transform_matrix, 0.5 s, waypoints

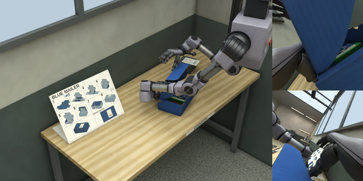R 462 3 272, 13 76 -64, 34 57 74, 89, tips 14 -5 125, 25 99 125, 5 99 125, -16 100 122, -39 98 106. L 496 23 59, -2 -58 -81, 3 81 -58, 90, tips 15 6 124, 25 -99 125, 5 -99 125, -15 -99 121, -38 -94 107. Base. Camera -257 1810 1451, 38 -72 -58, -89 -46 -1
right matrix: -0.931 0.342 0.130 0.462 0.316 0.574 0.756 0.003 0.184 0.744 -0.642 0.272; gripper: 0.089; thumb: 0.014 -0.005 0.125; index: 0.025 0.099 0.125; middle: 0.005 0.099 0.125; ring: -0.016 0.100 0.122; little: -0.039 0.098 0.106
left matrix: -0.999 0.034 -0.018 0.496 0.038 0.812 -0.582 0.023 -0.005 -0.582 -0.813 0.059; gripper: 0.090; thumb: 0.015 0.006 0.124; index: 0.025 -0.099 0.125; middle: 0.005 -0.099 0.125; ring: -0.015 -0.099 0.121; little: -0.038 -0.094 0.107
base: 0.000 0.000 0.000

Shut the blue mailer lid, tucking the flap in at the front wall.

right matrix: -0.926 0.353 0.131 0.397 0.324 0.570 0.755 0.003 0.192 0.742 -0.642 0.240; gripper: 0.090; thumb: 0.015 -0.006 0.124; index: 0.026 0.099 0.125; little: -0.039 0.098 0.105
left matrix: -0.999 0.034 -0.018 0.493 0.038 0.813 -0.582 0.019 -0.005 -0.582 -0.813 0.058; thumb: 0.015 0.007 0.124; ring: -0.016 -0.098 0.121; little: -0.039 -0.098 0.106
